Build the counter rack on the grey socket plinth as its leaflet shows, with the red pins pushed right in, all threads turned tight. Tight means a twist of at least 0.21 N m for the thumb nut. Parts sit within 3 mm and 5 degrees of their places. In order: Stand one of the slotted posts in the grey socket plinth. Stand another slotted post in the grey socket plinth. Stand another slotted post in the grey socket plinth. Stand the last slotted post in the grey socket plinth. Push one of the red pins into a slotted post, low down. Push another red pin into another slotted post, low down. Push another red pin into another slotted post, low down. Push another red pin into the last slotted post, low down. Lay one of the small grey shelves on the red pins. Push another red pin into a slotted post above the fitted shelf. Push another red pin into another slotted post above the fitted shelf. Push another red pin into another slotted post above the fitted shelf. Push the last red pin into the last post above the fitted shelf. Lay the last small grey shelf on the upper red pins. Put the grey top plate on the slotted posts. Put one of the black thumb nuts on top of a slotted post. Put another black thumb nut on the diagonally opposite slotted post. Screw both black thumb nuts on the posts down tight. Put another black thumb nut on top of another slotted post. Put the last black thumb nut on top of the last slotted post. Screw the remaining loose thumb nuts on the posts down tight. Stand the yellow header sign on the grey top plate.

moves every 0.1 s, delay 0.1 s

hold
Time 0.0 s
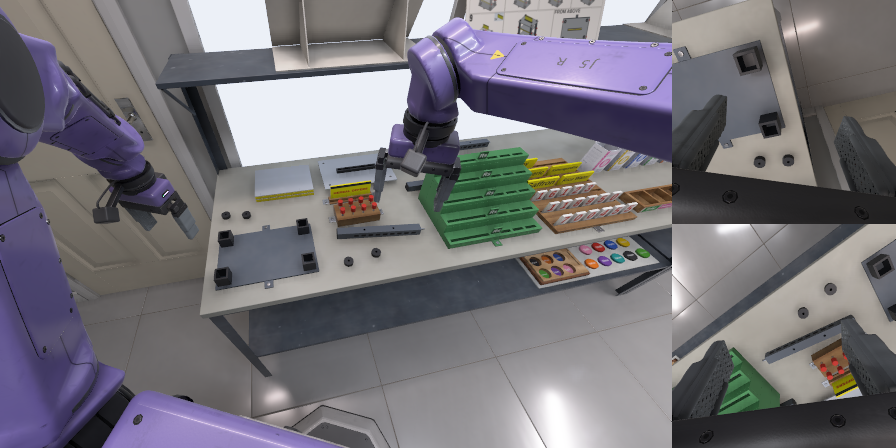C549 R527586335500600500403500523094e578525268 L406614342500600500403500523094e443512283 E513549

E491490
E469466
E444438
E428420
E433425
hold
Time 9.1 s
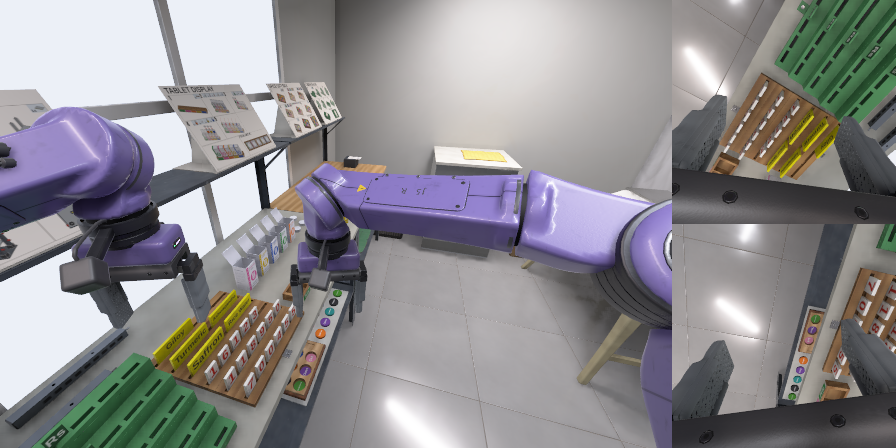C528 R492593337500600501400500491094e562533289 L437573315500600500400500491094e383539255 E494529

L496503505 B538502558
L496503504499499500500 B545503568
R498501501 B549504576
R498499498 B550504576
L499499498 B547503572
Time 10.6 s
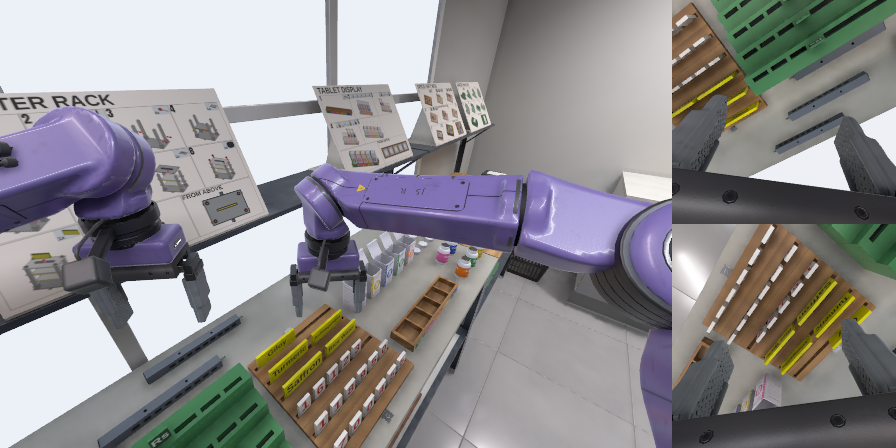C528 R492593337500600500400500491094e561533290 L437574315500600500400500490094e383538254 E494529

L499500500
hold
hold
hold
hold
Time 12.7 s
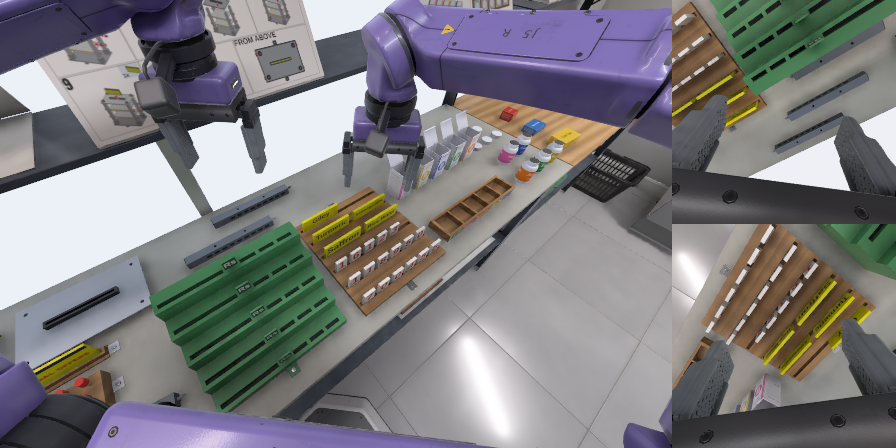C551 R514585339500600500401500511094e573524278 L455565328500600500401500510092e391530278 E506552

L500509504501490505465
L499514506501484507500
L499517507502480509500
L498519507502478510500
L497520507502478510500e515492505
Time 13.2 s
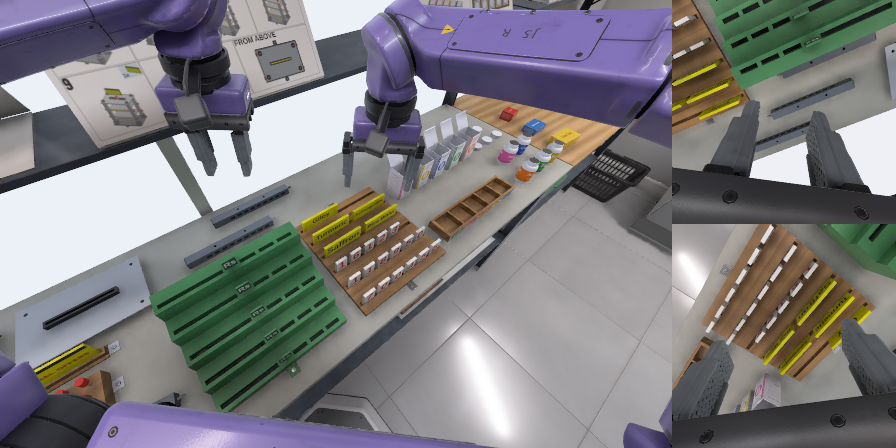C551 R514585339500600500401500511094e573524278 L455570330492600501401492492042e393528278 E506552

L496520507501478510500e515493506
L495520508501478509500
L495520508502478510500
L495520508502478509500
L496519507503478509500
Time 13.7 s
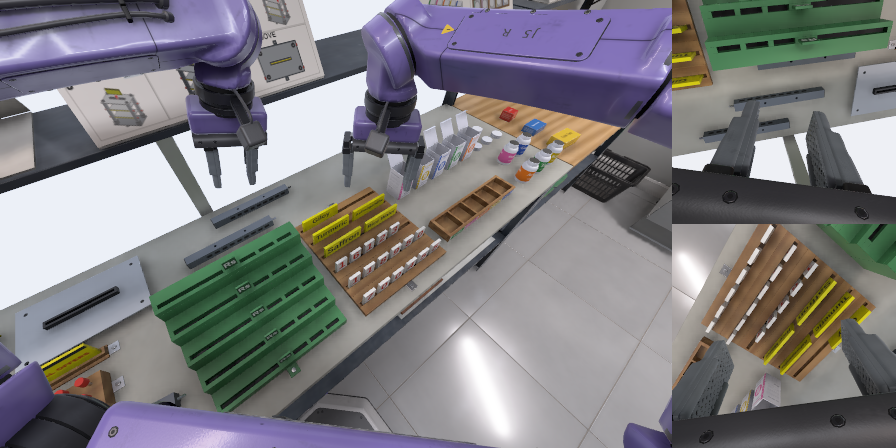C551 R514585339500600500401500511094e573524278 L453578333478597497410478461042e400524281 E506552

L496519507503478509500e519494507
L496520506503478510500e520495508
L496521506503478510500e521496509
L497521506503478510500e523496509
L498520506504478509500e524497508
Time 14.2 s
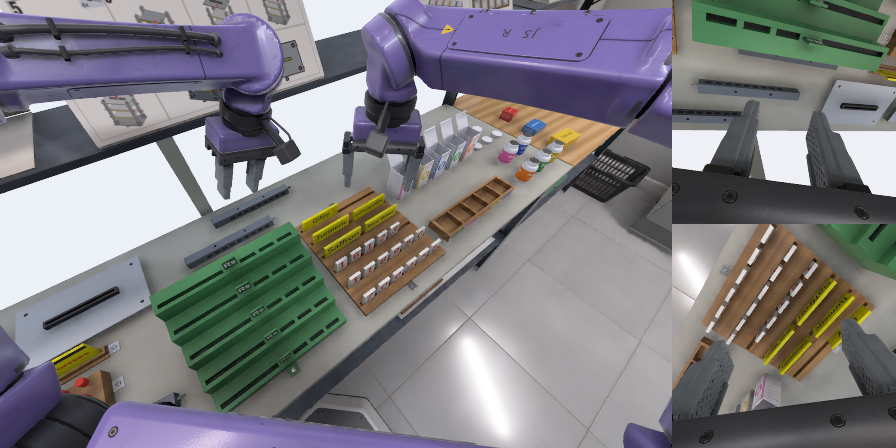C551 R514585339500600500401500511094e573524278 L451587336466594492431469434042e408521283 E506552

L499520505505478509500e524498509
L499521505505479510500
L499521504505479510500
L498522504505479510500
L498523505505479510500
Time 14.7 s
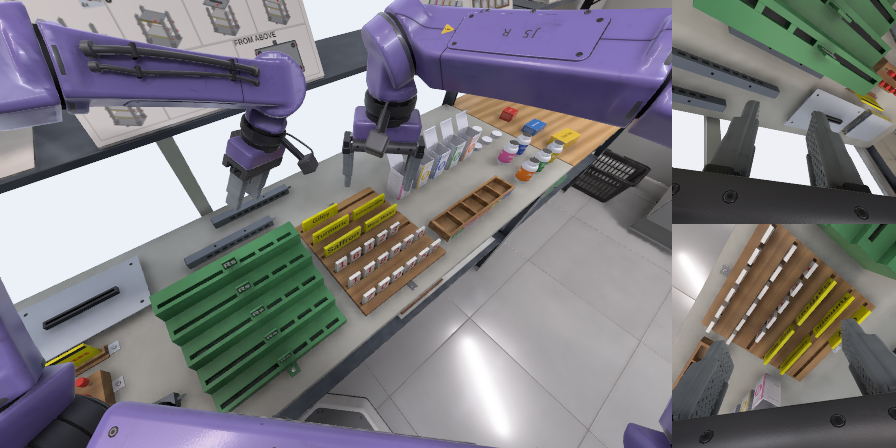C551 R514585339500600500401500511094e573524278 L451595338457589486459466415042e419520287 E506552

L498524505506479510500
L498525506506479511500e536504509
L498526506506479510500e540505508
L496528508506479510500e543507508
L494530509506479510500e541512510
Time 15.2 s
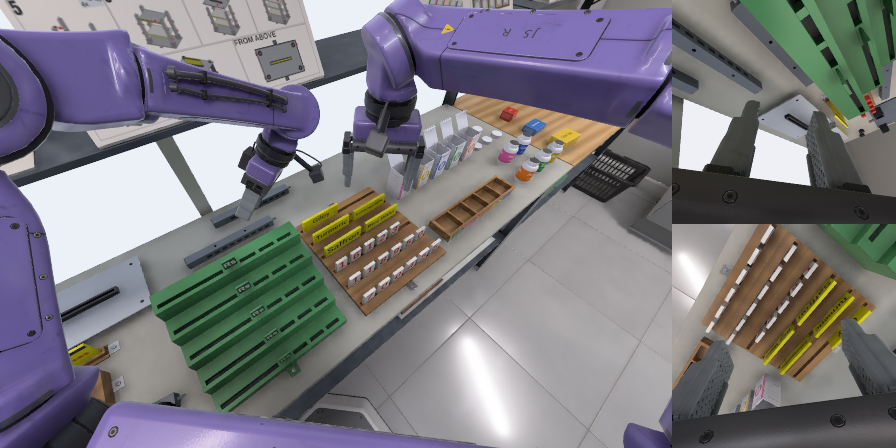C551 R514585339500600500401500511094e573524278 L450605340449583478492470405042e432522291 E506552

L491534512506479509500e540517513
L487538515506478508500e539523515
L482543520507478506500e535530518
L478546525509478505500
L474549531510480504500
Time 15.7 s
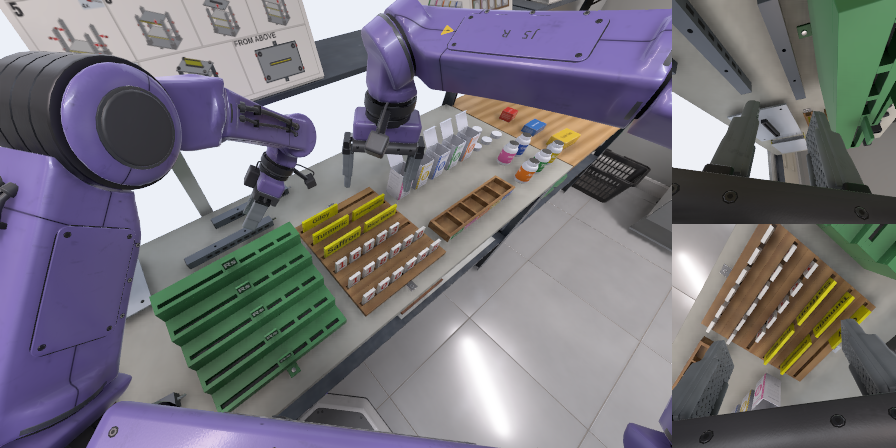C551 R514585339500600500401500511094e573524278 L445621346448579468526478406042e449530297 E506552

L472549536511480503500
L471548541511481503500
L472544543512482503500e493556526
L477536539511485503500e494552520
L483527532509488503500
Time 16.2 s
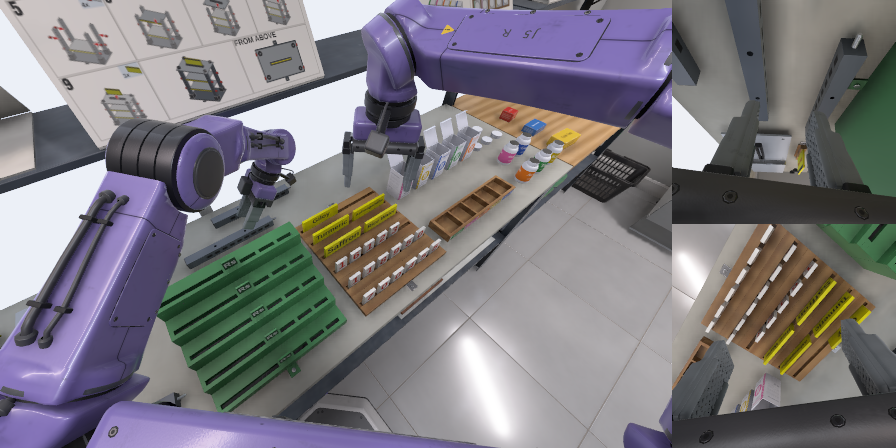C551 R514585338500600500401500511094e573524278 L434640361454582465552494415042e450550308 E506552

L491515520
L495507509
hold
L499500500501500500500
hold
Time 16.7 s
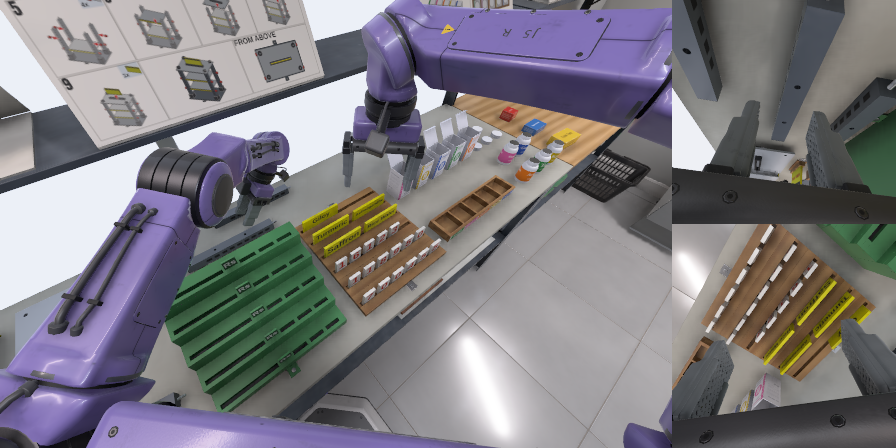C551 R514585339500600500401500511094e573524278 L431645368455583466559500419042e448562312 E506552

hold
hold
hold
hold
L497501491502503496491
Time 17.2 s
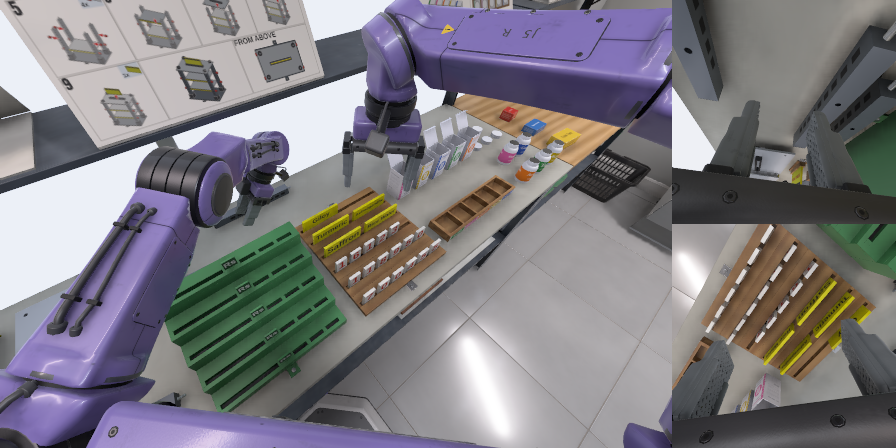C551 R514585339500600500401500511094e573524278 L431645368455583467559500419042e448561312 E506552

L494503480504506493500
L493502462506506490500
L496501449507503490500
L498500447506500492500
L500500456505499494500
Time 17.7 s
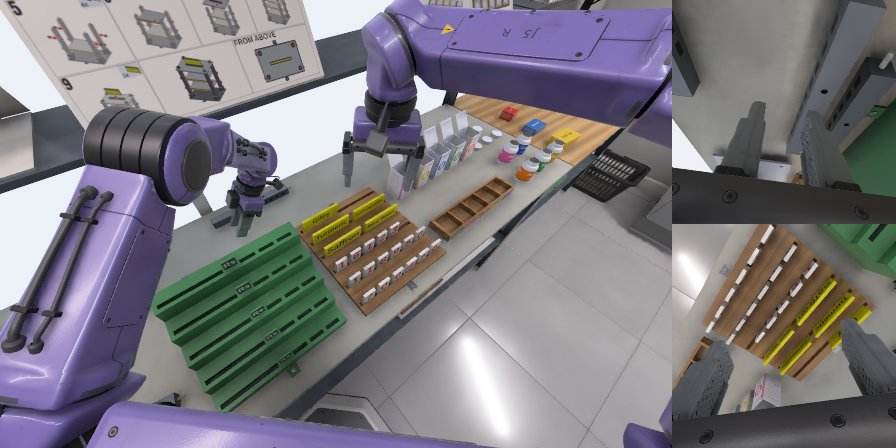C551 R514585339500600500401500511094e573524278 L429646356462589475555500416033e448546307 E506552

L500500473503499496500
L501500487
hold
hold
L500500500
